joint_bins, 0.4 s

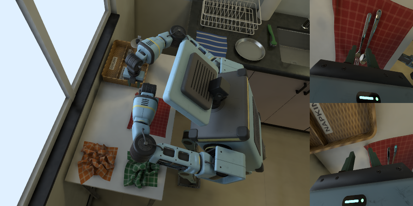R joints 135 36 -96 94 -80 90 -31, 550 -176 80, 0 0 -100, -100 1 0, 41. L joints 135 7 -97 97 101 -83 -1, 443 -45 47, 0 0 -100, -100 0 0, 30. Torso joints 310. Base. Camera 369 554 1183, 3 -50 -87, -98 -19 7

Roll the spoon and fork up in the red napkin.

125 127 127 137 126 124 137 86 134 140 131 125 135 122 112 70 128 128 128 128
